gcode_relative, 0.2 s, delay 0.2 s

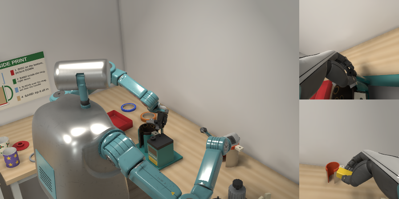R 537 -301 242, 29 58 -76, 95 -25 17, 19, tips 15 29 124, 21 63 125, 4 63 125. L 518 112 160, 0 -1 -100, -85 -52 0, 20, tips 14 -28 125, 25 -62 125, 6 -63 125. Base. Camera -464 -1164 1172, 51 72 -47, 80 -60 -5

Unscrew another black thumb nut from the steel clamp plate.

T1 G91 G1 X0.0 Y0.0 Z0.0 A0.0 B0.0 C0.0 S3.9
T2 G91 G1 X0.1 Y0.4 Z0.1 A-0.2 B-0.1 C0.1 S22.8
T2 M100 (thumb) -1.3 4.6 0.8
T2 M100 (index) 0.4 -3.2 0.7
T2 M100 (middle) 0.3 -2.7 0.7
